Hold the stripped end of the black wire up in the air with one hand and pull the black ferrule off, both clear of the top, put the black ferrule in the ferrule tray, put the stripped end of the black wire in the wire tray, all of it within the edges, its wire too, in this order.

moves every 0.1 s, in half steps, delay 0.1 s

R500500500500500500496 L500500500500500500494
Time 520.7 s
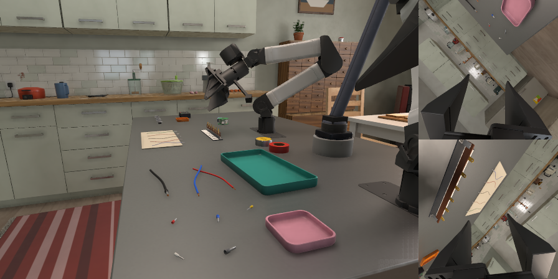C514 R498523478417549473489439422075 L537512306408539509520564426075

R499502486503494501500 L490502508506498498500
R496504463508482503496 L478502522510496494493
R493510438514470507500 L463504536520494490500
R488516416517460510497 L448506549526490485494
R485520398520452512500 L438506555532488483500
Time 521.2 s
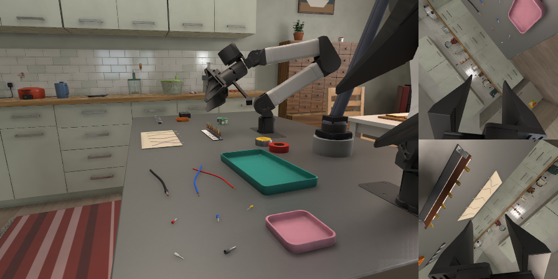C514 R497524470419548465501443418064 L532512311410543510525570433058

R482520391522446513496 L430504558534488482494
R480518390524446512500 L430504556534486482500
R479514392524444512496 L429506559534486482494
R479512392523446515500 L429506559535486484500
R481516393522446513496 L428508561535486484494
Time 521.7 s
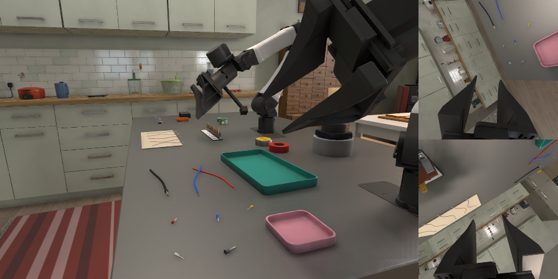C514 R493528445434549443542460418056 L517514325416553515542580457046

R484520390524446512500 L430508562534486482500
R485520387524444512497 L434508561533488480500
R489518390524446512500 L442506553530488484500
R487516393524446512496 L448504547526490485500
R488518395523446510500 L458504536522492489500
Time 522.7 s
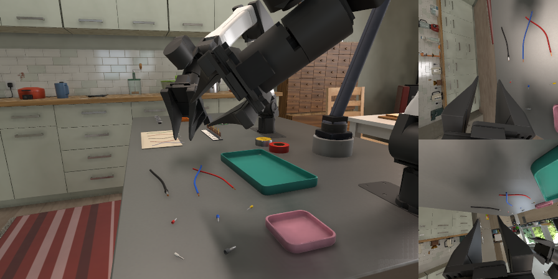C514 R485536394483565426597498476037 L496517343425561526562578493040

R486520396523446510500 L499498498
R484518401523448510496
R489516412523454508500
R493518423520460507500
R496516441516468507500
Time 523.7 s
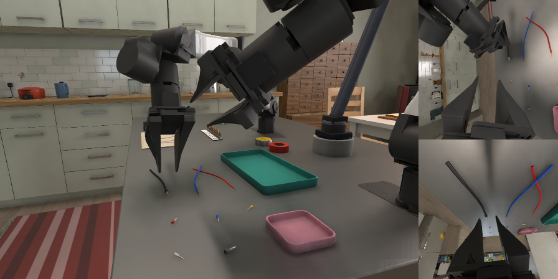C514 R480541361511581442594510531030 L496517343425561526562579493040

hold
hold
R500500500500500500497
R498502494497504499500
R495500483492508501494
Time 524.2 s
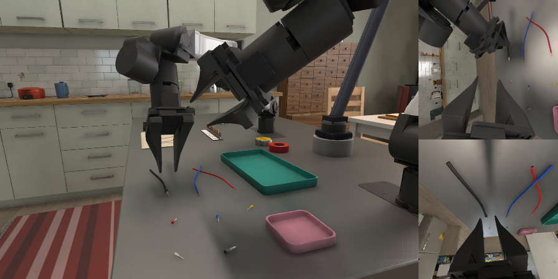C514 R481543362512582444595508531027 L496517343425561526562579493040

R491500473488512503500
R491508471488514503500
R495516476490510502500
R499524487
R500520494
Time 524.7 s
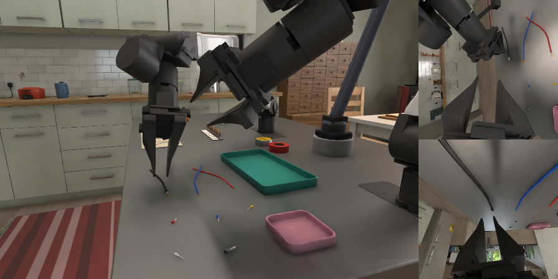C514 R480545357506578437597510523021 L496517343425561526562579493040

R499516498
R499510498
R499506498
R499502498498502501479
hold
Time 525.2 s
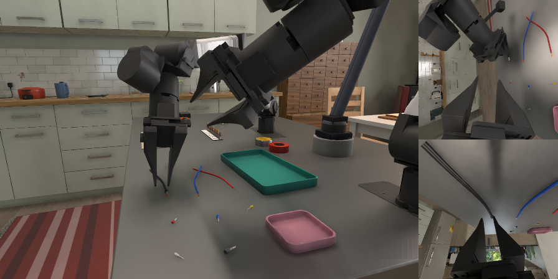C514 R480548357506577437597511523021 L496517343425561526562579493040

hold
R497498499
hold
hold
hold
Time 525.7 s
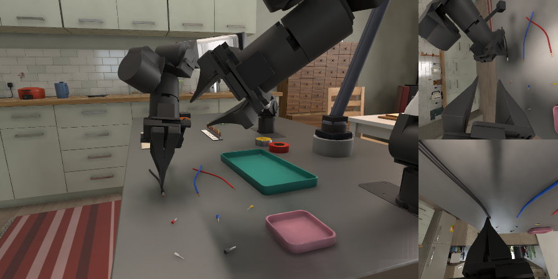C514 R480548357506577436597511522000 L496517343425561526562579493040

hold
hold
hold
hold
hold
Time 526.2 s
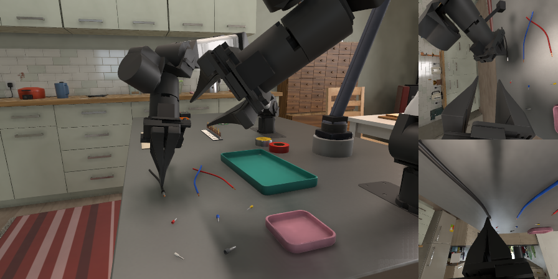C514 R480548357506577436597511522000 L496517343425561526562579493040

hold
R500496500500500500510
R500494500500500500519
hold
R501498502
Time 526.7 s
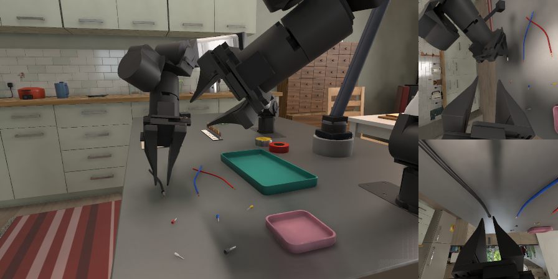C514 R480548357506577436597511522019 L496517343425561526562579493040

R501504502
R501512504
R500514504
R500516504
R501514502
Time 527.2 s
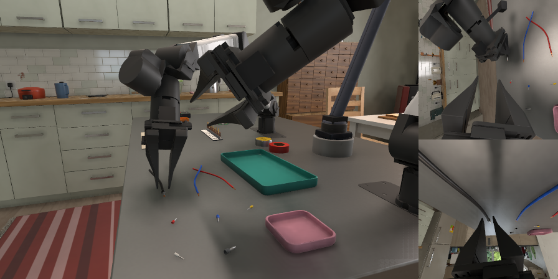C514 R480550357506577437597511522019 L496517343425561526562579493040

R501514502501500502481
R499514503
hold
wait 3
R494496502
R498478505501502502500
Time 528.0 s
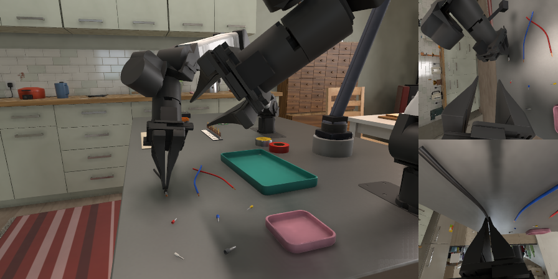C514 R481550358507577436597510522004 L496517343425561526562579493040

R499458509502502499500
R503442512501506497500
R508432520499512492500
R517430532499518486500 L499500503
R519432538499522481500 L491506516
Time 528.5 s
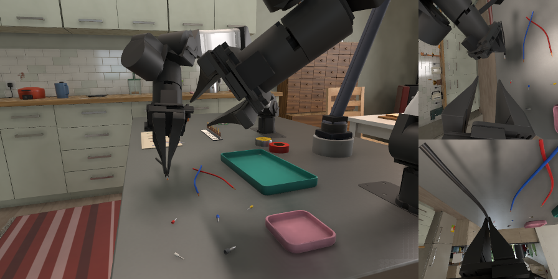C514 R481541360506577436598507519004 L496517343425561526562579493040

R517440538500522478500 L485512534500498500497
R519448536498520479500 L481522555501498497500
R519456531500518483500 L478528569
R517466526499514487500 L479528571501498497500
R511476517499510492500 L480522562501498497500
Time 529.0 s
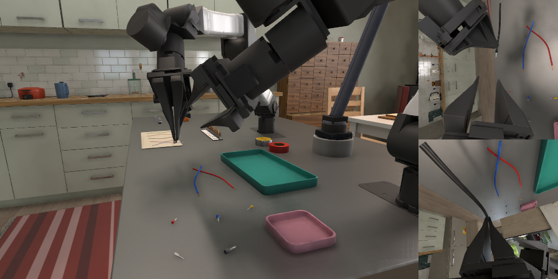C514 R486528368507575435600492502004 L493520352426562526562578494037

R507486508 L485516545501498497500
R505492502499502496500 L490512530
L493506516
hold
hold
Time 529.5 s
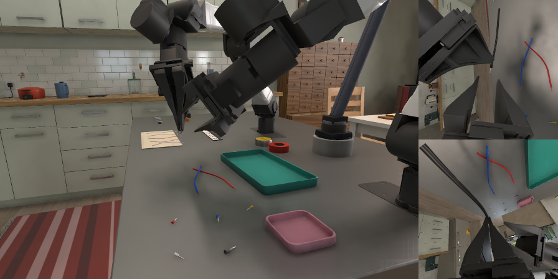C514 R487525370508575434599488498004 L490524362426563526564577495037

hold
L490508506503498497497
L484518513505498496500
L477526518505498496500
L476526520503500497497
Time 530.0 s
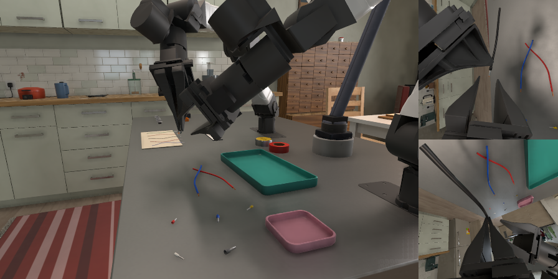C514 R487525370508575434599488498004 L488526364428564527565576497034

L479522517
L483516511500500500497
L488510507
L493504503500498500497
L496500501
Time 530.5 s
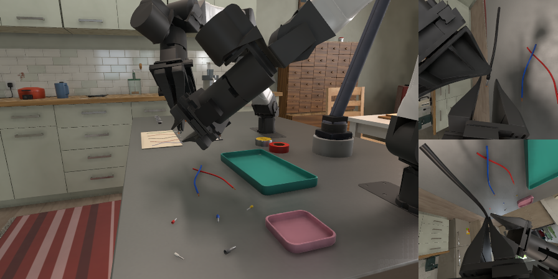C514 R487525370508575434599488498004 L484531367428564527566575497025

L496498501500500500497
L498500501
L500500500500500500497
L500500500
L500500500500500500497
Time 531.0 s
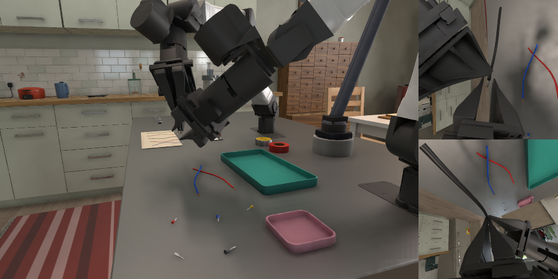C514 R487525370508575434599488498004 L484530367428564527566575498019

hold
L500500500500500500497
hold
L500500500500500500497
hold
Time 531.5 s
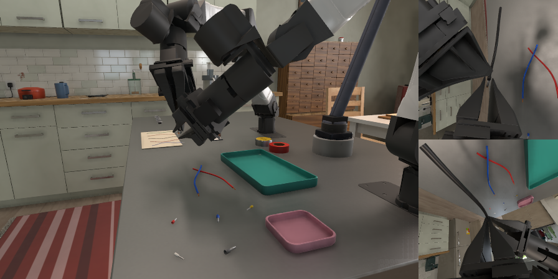C514 R487525370508575434599488498004 L484530367428564527566575498009

L500500500500500500497
hold
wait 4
R502500506502502499500 L499502496500498500500
R502504510506502498500 L498502490498496501500
R503506514507502497500 L497502486496496501500
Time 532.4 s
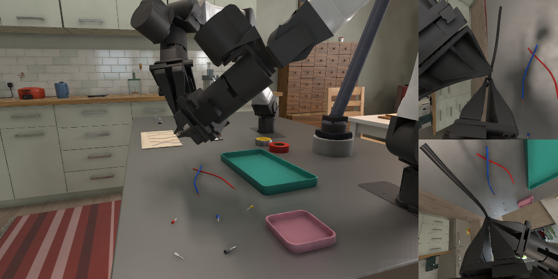C514 R488525371508575434599488497004 L484531367428564527566575498007

R507508517507502497500 L495504483496494500500
R506510521509502496500 L494504479494492500500
R510512524511502496500 L490504476494492500500
R511510523510502494500 L490502476494494502500
R510510520509502494500 L490500480496494501500
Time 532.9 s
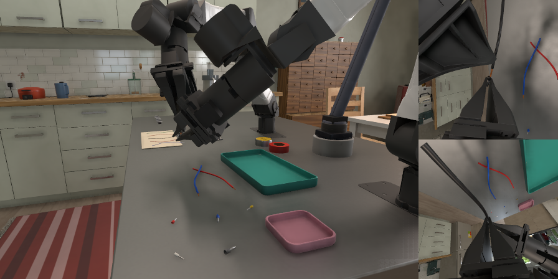C514 R488526374508578438599487496004 L483531363428565522567575498007

L492498486
R500502506504502499500 L497498493498498501500
L499500496
hold
R500500500500500500500
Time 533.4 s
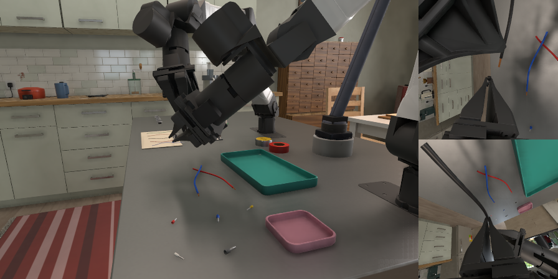C514 R489527376509580441599485494004 L482531361427565520566575498007

L511504489495500498500
L531508475489504494500
L554510457482506488500
L573512441476508482500
L587512431472510479500
L593514424470512478500
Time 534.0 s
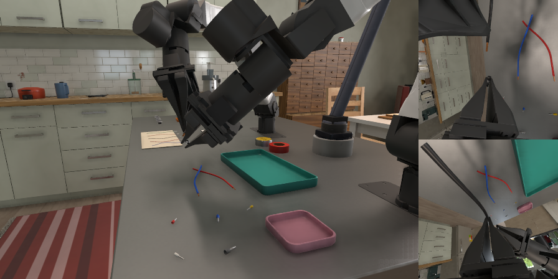C514 R489527376509580441599485494004 L490533354432572515571570489007

L594514422470512478500
L594516424469512476500
L591516427471512477500
L591518431471512477500
L583522437472510479500
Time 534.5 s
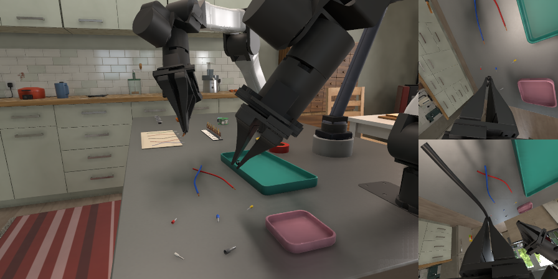C514 R489527376509580441599485494004 L512536336447585501580550467007

L572528448476508482500
L556530458481508486500
L539526469487506490500
L524520480491504493500
L513512490
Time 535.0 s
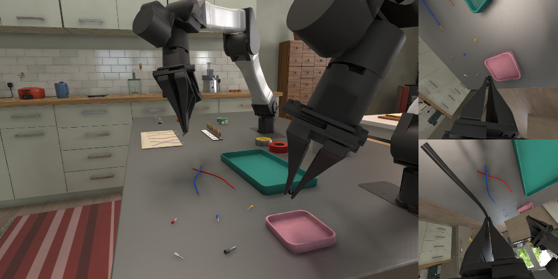C514 R489527376509580441599485494004 L527542325458590488583532454007

L507506495
hold
hold
hold
L503512501
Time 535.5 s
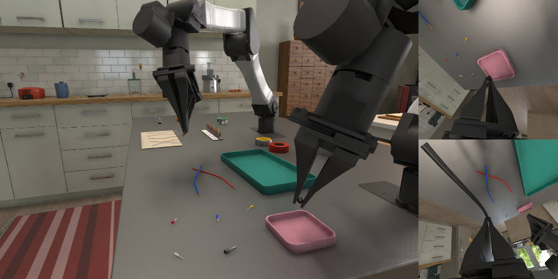C514 R489527376509580441599485494004 L529544323460591487583530453007

L506524504499500503500
L506532504498500505500
L503532503
L503528503
L504522500
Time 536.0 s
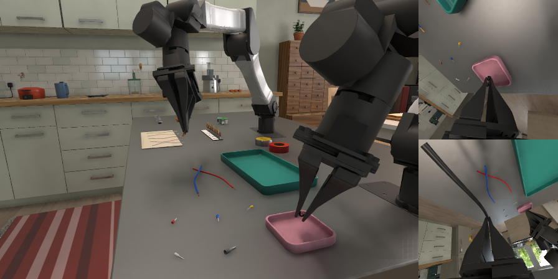C514 R489527376509580441599485494004 L530550324458590486582531453007

L504514499
L500510500500500500509
hold
hold
hold
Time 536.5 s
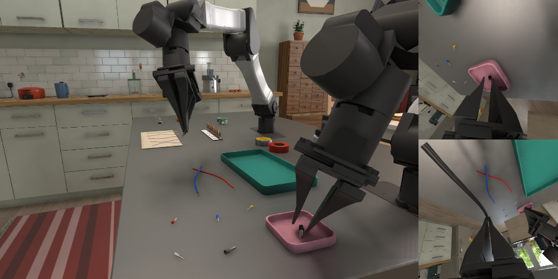C514 R489527376509580441599485494004 L530552324458590486582531453016

hold
hold
R521506498501500502500 L500486500
R543510496500500504500 L500468500500500500504
R570514492496498506500 L500452496
R590514488495498509500 L502444488500500500526
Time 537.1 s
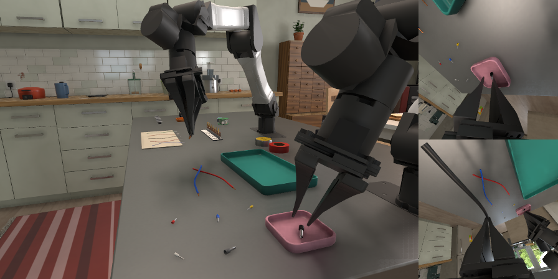C514 R494528375508580441599487495004 L530549324458590486582531453020

R600518486495498509500 L502432478
R604520486496498510500 L502424467500500500523
R606522486496498510500 L502424461
R603524487497498510500 L501432459500500500511
R588530489497498508500 L501444465
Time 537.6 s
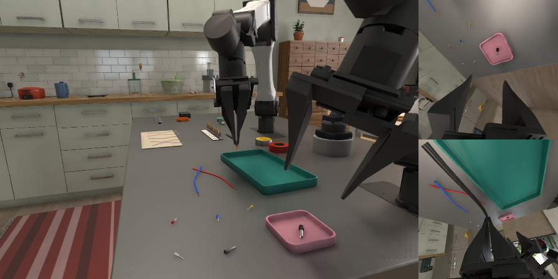C514 R518533372503578438600494497004 L530532317458589485582531453074

R571534489497498508500 L502458471
R553530492 L502476484
R536522494497498503500
R520514496
hold
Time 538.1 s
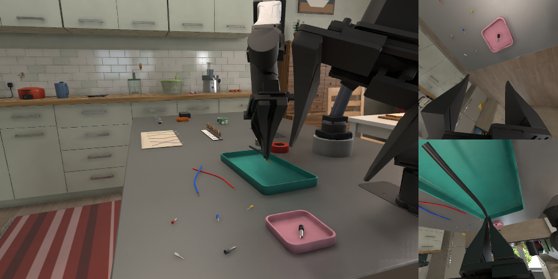C514 R532540370501577437600498499004 L531525313458589485583531453075

hold
L500498500
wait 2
R503512501
R505524502499502498500
R504532505500502496500
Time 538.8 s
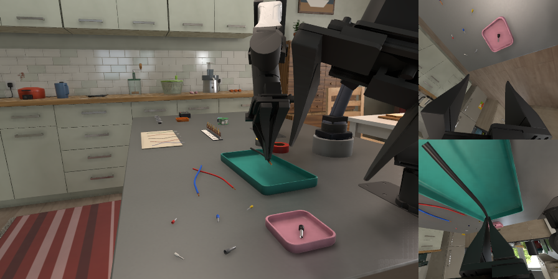C514 R533541370501577436600498499004 L531525313458589485583531453075

R501534504
R503530501
R502522499
R500512500
R500506500500500500515
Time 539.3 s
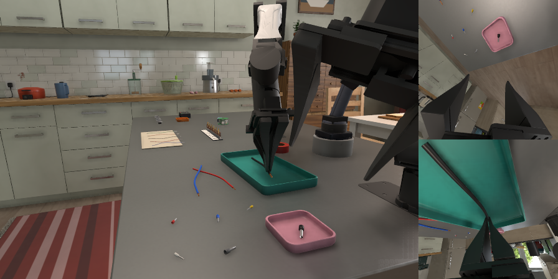C514 R534548371502577437600496499004 L531525313458589485583531453075

hold
hold
hold
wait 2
R500482500
R499462503500500500507
